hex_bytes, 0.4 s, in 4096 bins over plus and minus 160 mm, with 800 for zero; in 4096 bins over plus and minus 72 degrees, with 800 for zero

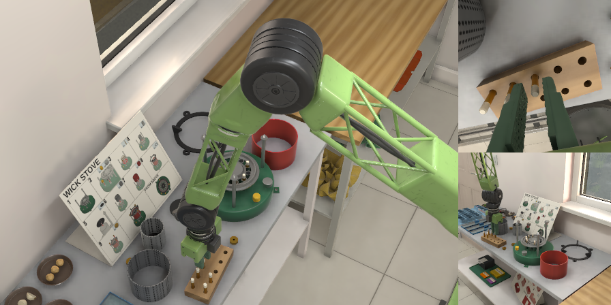R -60 1400 862, 0 100 0, 50 0 86, 20. Base. Camera 1445, 0 75 66, 100 0 0

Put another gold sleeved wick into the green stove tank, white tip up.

7FF80180E800800800EE6800800800
